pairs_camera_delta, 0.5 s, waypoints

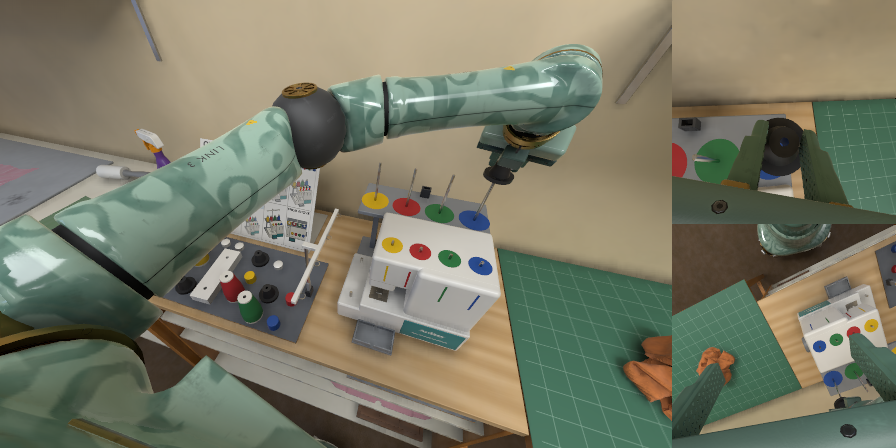R 245 -59 64, 0 71 70, -87 -35 35, 110. L 325 -119 486, 35 17 92, 84 39 -39, 28. Base. Head 30 45. Camera 647, 0 -71 -70

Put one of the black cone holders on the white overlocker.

R: position x=+0 y=+0 z=+0 | L: position x=-3 y=+46 z=+40 rotation rx=-0.5 ry=-0.4 rz=+0.4 grip=-28 | base forward=+0 left=+0 turn_left=+0.0
